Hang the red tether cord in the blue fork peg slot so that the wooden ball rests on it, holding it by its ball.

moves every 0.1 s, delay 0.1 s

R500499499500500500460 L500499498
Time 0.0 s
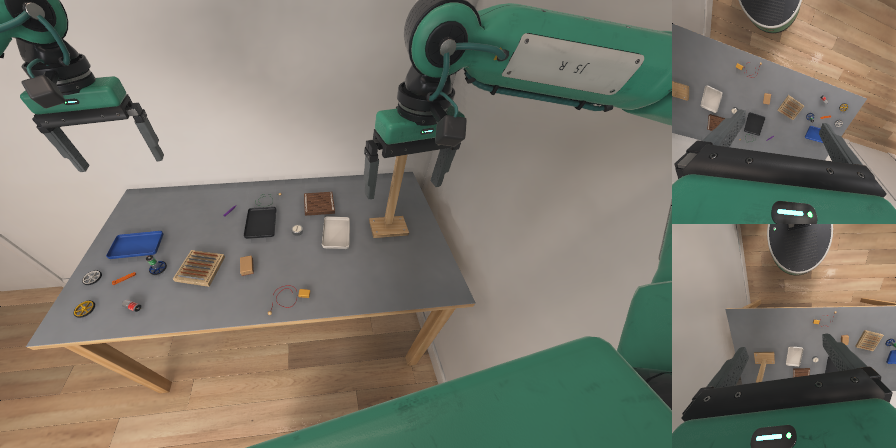C547 R530572340500600500403500474110e621531326 L408568352500600501403500474110e361525271

R497503499500500500460
R492508499501501500460
R483519501501502500460
R472531502502503500470
R465539504502503500500
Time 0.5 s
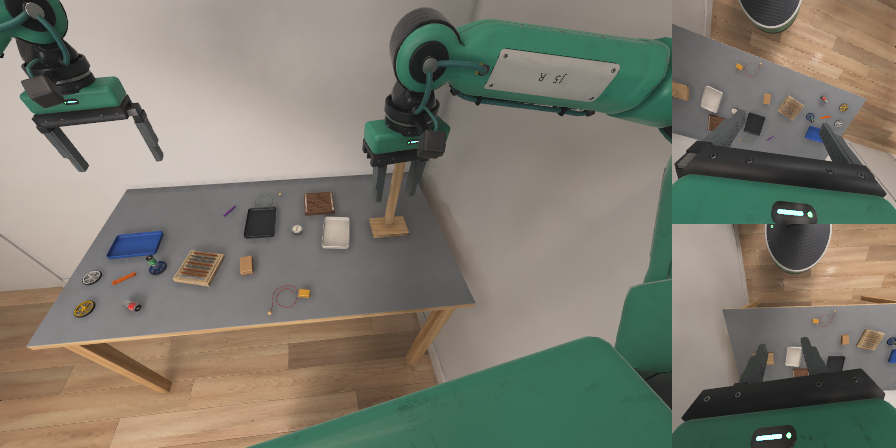C547 R525578341500600501403500476041e618532329 L408568352500600501403500474110e361525271

R463541504502504500500e464508523
R463541504503504500500e462509522
R463540503503504500500
R464540503503505500500
R465540503503505500500
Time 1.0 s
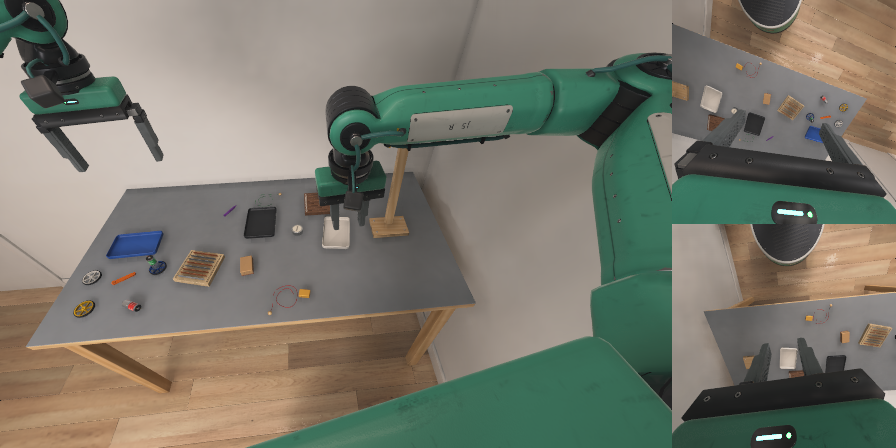C547 R506599343501600505401502483040e600537340 L408568352500600500403500474110e361525271

R465541504503505500500 L501499499
R464542504503505501500
R465542504503505501500
R466542504504505501500e458521508
R466542504504505500500 Le502500503
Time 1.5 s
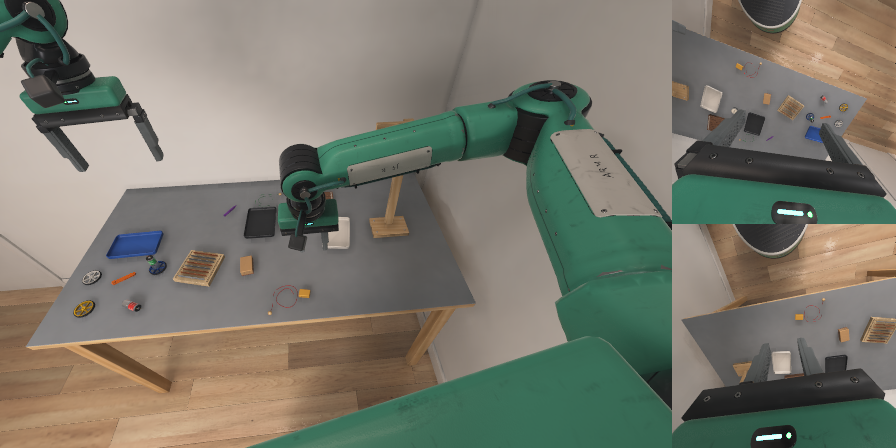C547 R487621346502600509400503492040e579547348 L408568352500600500403500474110e362525271

R467542504504505500500
R467542505503505501500
R468545504503505501500
R470544505504505501500
R470545504504505501500
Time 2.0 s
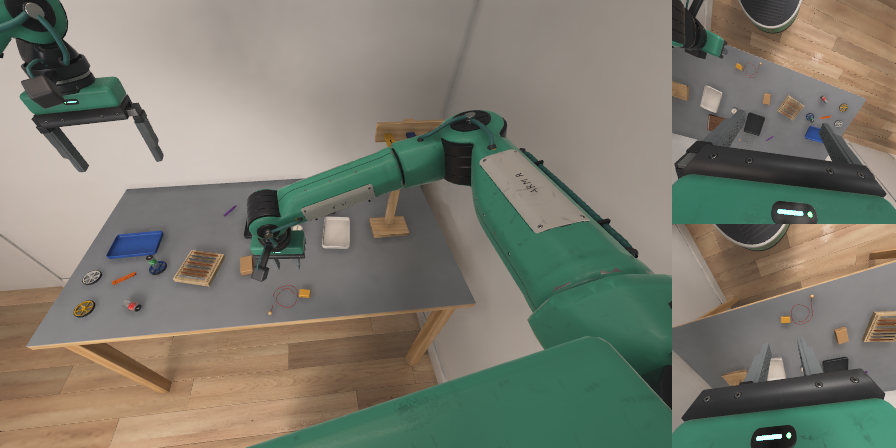C547 R470644348504599515400504501040e558559350 L408568352500600500403500474110e362525271

R472546504504505501500
R473546503504506501500
R475547503504506501500
R477549503504505501500
R480550504504505502500
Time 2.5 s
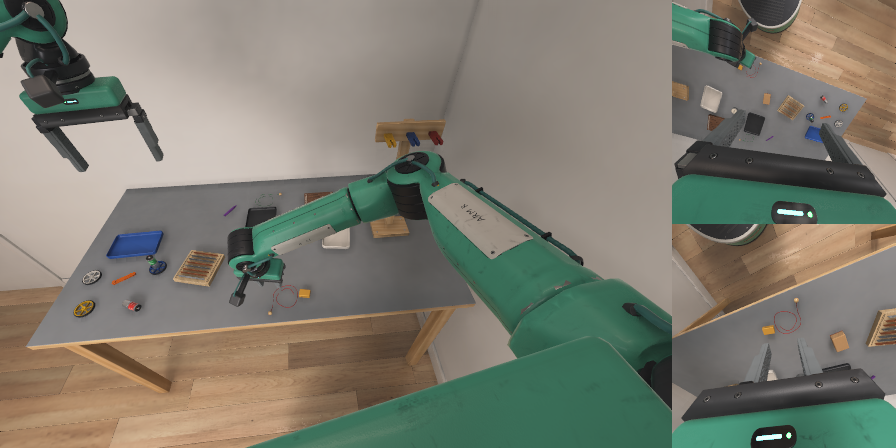C547 R455669350505598520401503511040e539575345 L408568352500600500403500474110e362525271

R482551503503505502500
R487548502503505501500
R492544502503504501500
R496534501
R499522501502501501500
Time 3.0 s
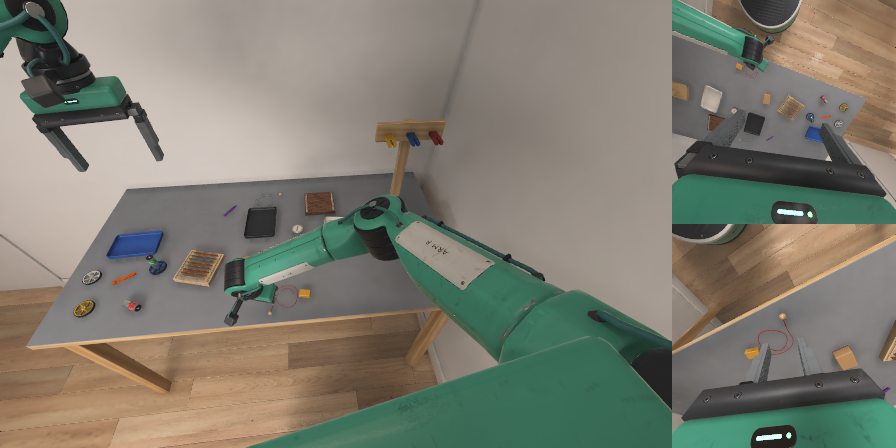C547 R447694352505597525402501519040e526593335 L408568352500600500403500474110e362525271

R501511500
hold
hold
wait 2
R502498500
hold
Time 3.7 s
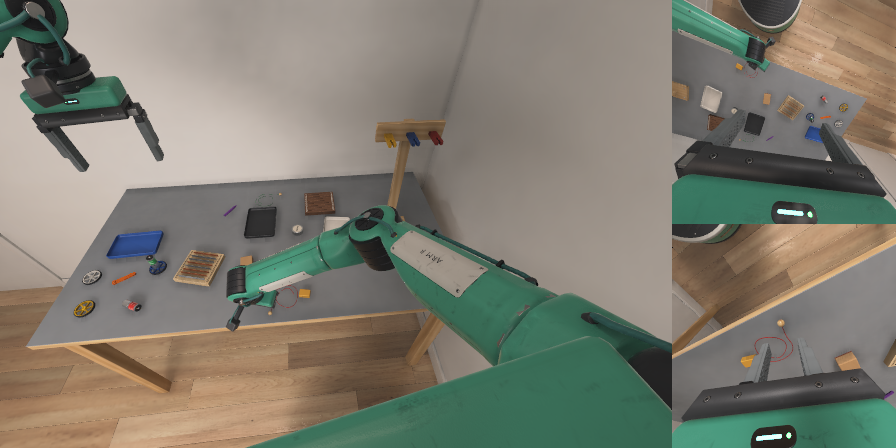C547 R447699352505596526402500520040e523597332 L408568352500600500403500474110e362525271

R502498500
R502498499
hold
hold
R502506499500500500492
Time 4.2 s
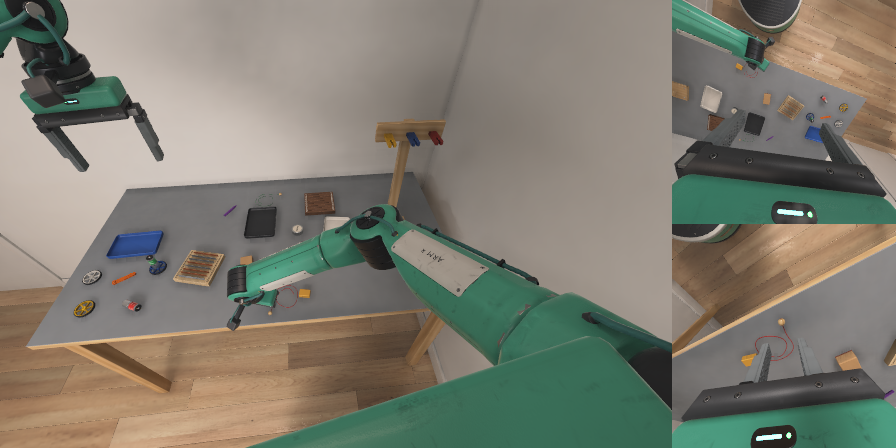C547 R447698352505596526402500520040e524596333 L408568352500600500403500474110e362525271

R502515500
R502524501499500500500
R502528501
R502528500
R502523500
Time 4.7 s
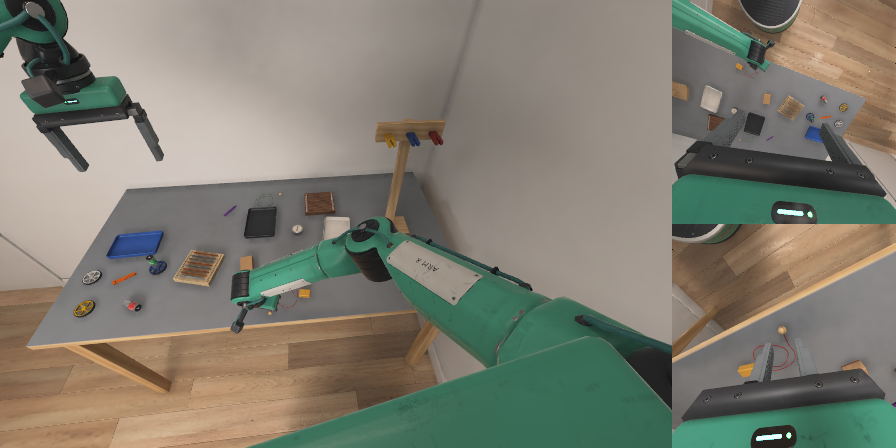C547 R448708353506597525402500520032e522602328 L408568352500600500403500474110e362525271

R502514500
R501507499
hold
hold
hold
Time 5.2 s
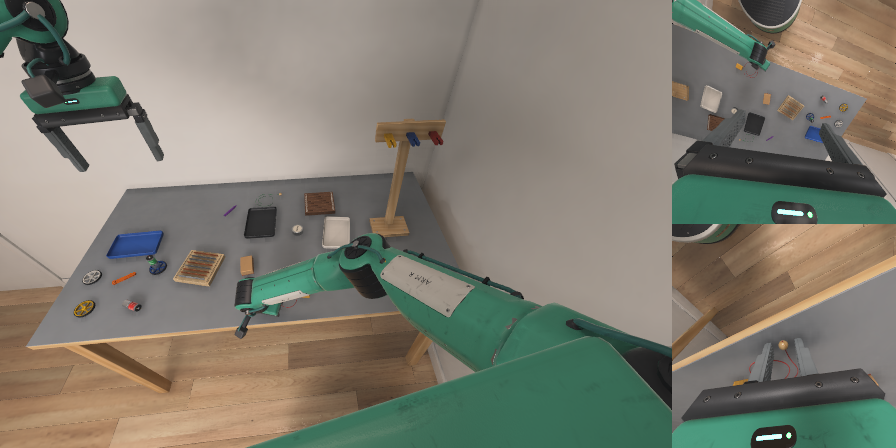C547 R448715353505597525402500520032e519607324 L408568352500600500403500474110e362525271

R502499500500500500477
hold
R501499499
hold
hold
hold
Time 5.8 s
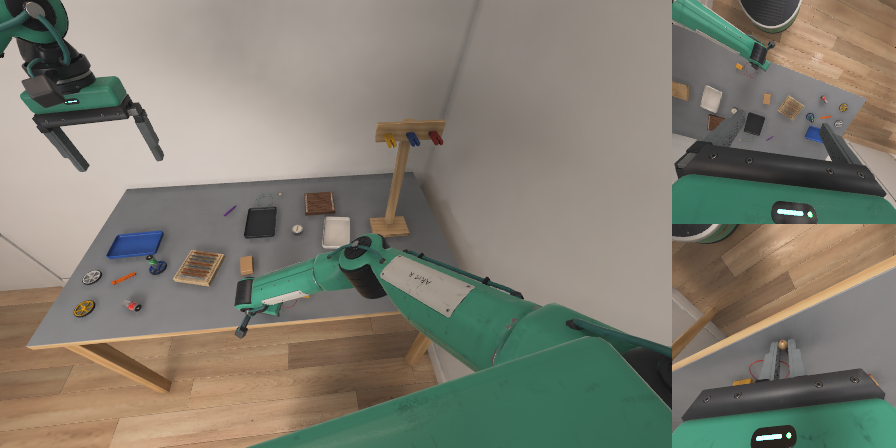C547 R448715353505597525402500520013e519607324 L408568352500600500403500474110e362525271

R501494499
R502487499
R502473500
R502456499
R502444499499501500500
R503441498
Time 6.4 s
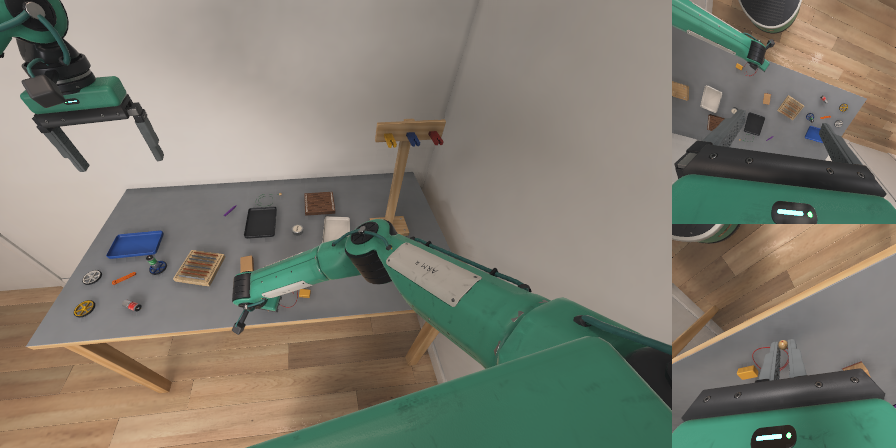C547 R448705353505597525402500520013e523600330 L408568352500600500403500474110e362525271

R504441497499501501500
R504441497499501501500
R505440497498501500500
R506441496498502500500
R507441496
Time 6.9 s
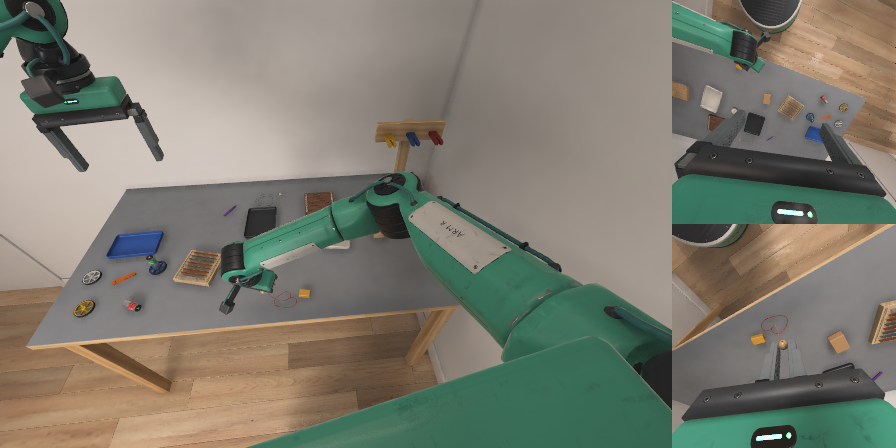C547 R449674352504597523402499521013e531582341 L408568352500600500403500474110e362525271

R509442496498501500500
R511442496498501500500
R513442497498502500500
R516443497498502501500
R519444498497502501500
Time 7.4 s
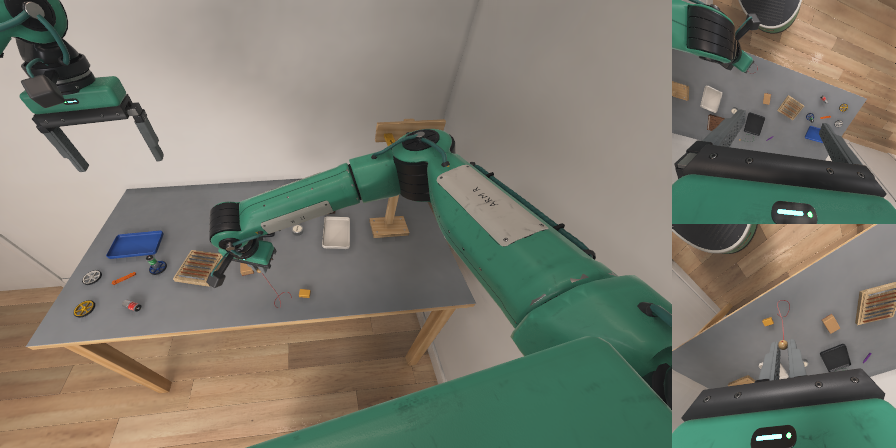C547 R454645350504598521403499524013e540564347 L408568352500600500403500474110e362525271

R523446499497503500500
R527447501497503500500
R532451503497503501500
R537455507497503501500
R542460510497503501500
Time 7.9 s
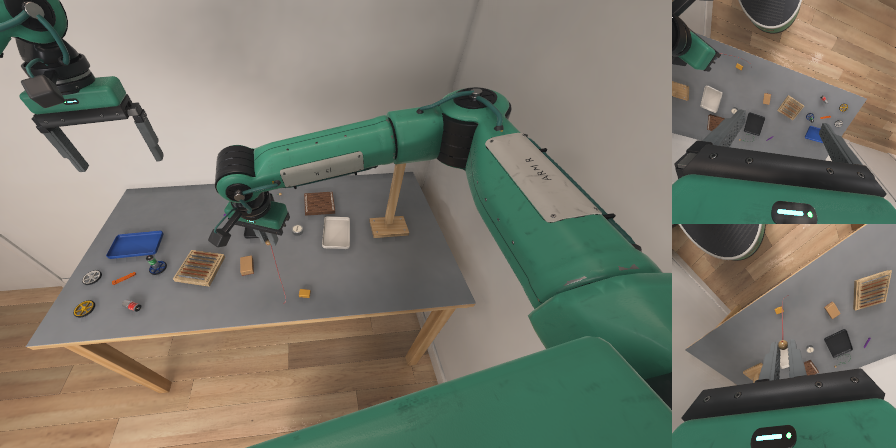C547 R466617351503599516404498528013e556549349 L408568352500600500403500474110e362525271

R545465513496503501500
R548471517496503501500
R550477521497502500500
R550482523497502500500
R549485525498503500500
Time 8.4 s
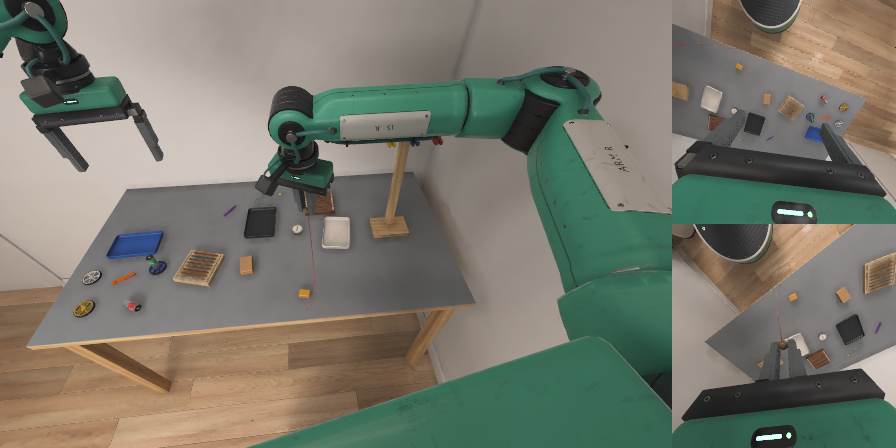C547 R489600359502599511406498533013e581543347 L408568352500600500403500474110e361525271

R549488528498503500500
R549490529498502501500
R548493531498502501500
R547495532498502500500e527501488
R546496533498502500500
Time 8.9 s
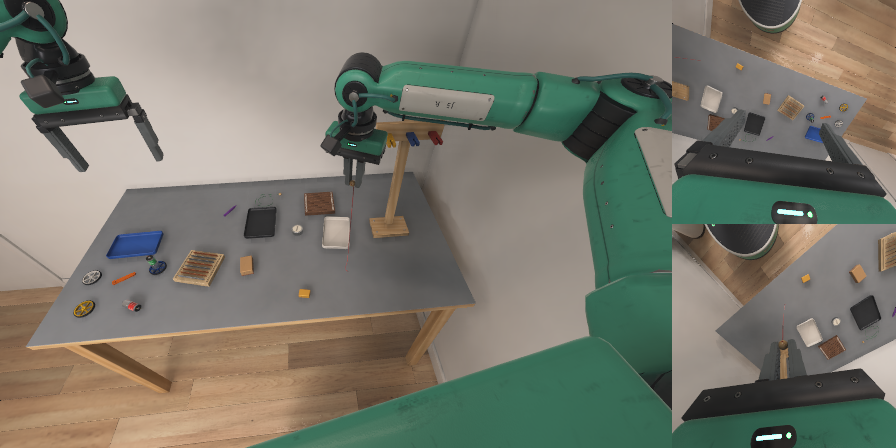C547 R514595374500600506407498537013e602543340 L408568352500600500403500474110e361525271

R545496535
R544498536499501500500
R543499537499501500500
R542499538499502500500
R541499539
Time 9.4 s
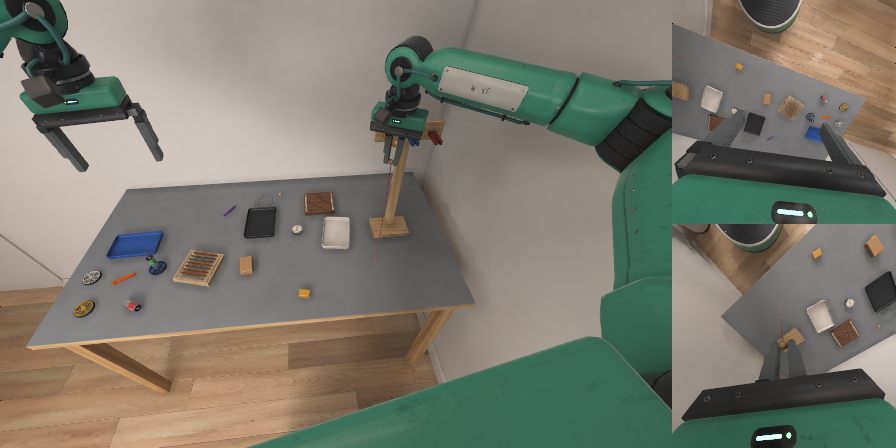C547 R537594393500600503408499539013e612545335 L408568352500600500403500474110e361525271

R539500538500501500500e496500503
R536501537500501500500e492500505
R532500534500501500500e489500506
R527500529500501499500
R521499524500501499500
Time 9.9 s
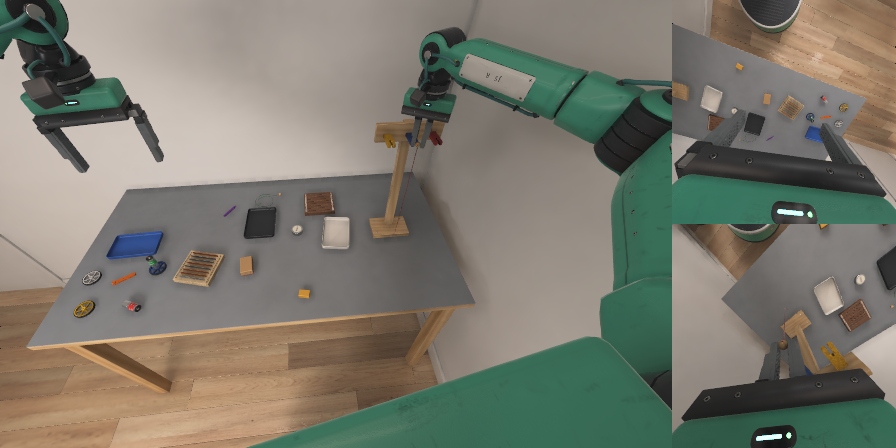C547 R557594413499600501409499541013e611545335 L408568352500600500403500474110e361525271

R516500519
R511500514
R507499508
R504499503500500500500
hold
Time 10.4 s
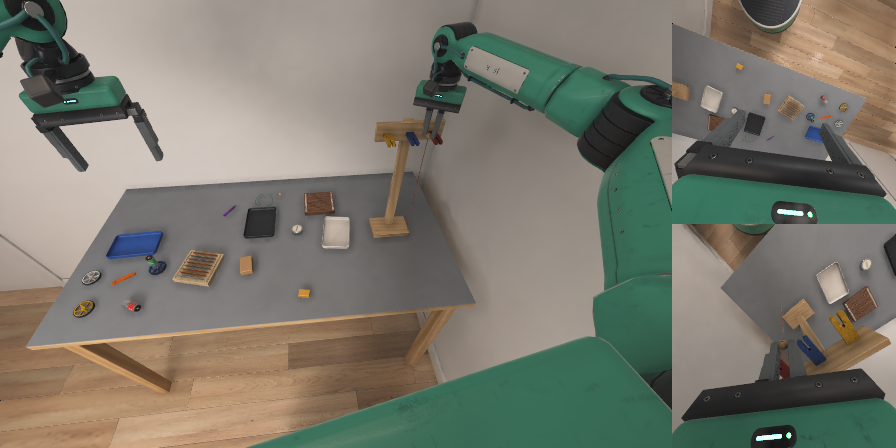C547 R565594422500600500409500542013e607545338 L408568352500600500403500474110e361525270

R500499499
hold
hold
hold
hold
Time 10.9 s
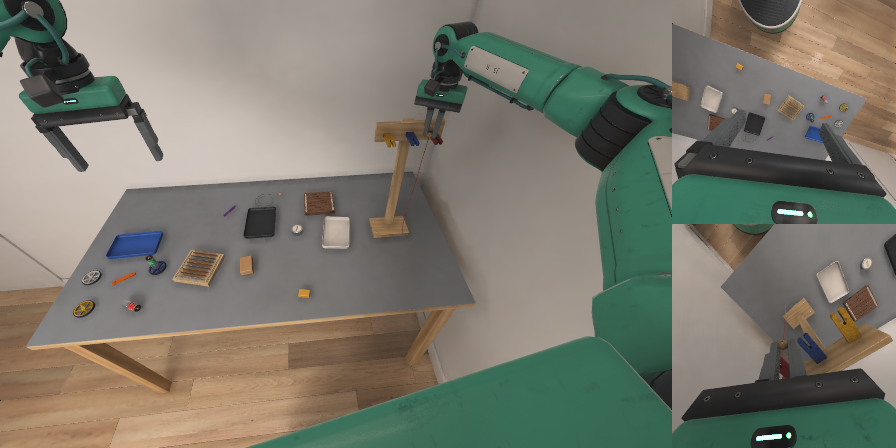C547 R566594423500600500409500542013e606546338 L408568352500600500403500474110e361525271

R498499497
hold
R499498497
hold
hold
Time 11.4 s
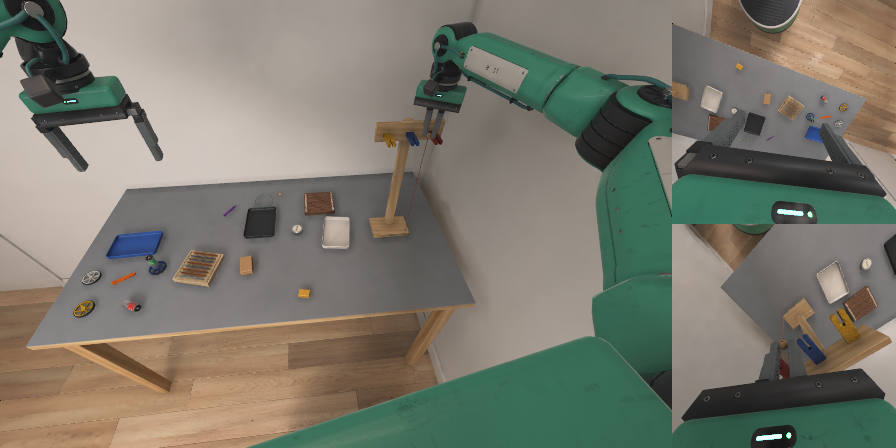C547 R566594423500600500409500542013e606546338 L408568352500600500403500474110e361525271

hold
hold
hold
hold
hold
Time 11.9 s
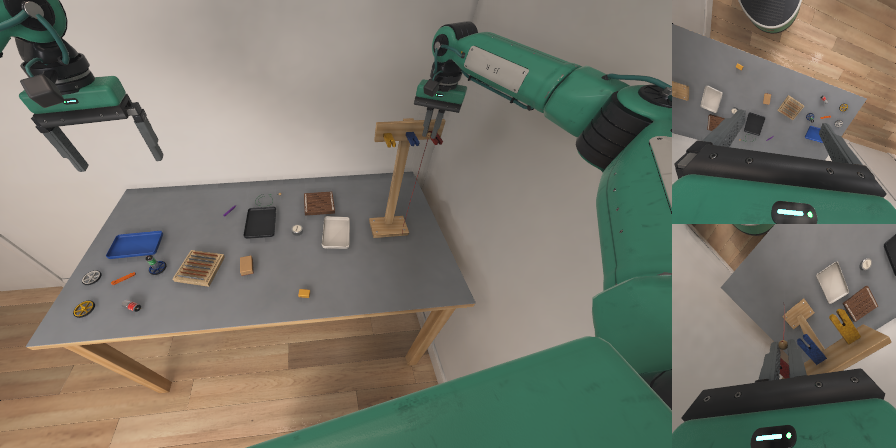C547 R566594423500600500409500542013e606545338 L408568352500600500403500474110e361525271

hold
hold
R498501498
R495504498
R492508498
R490512499
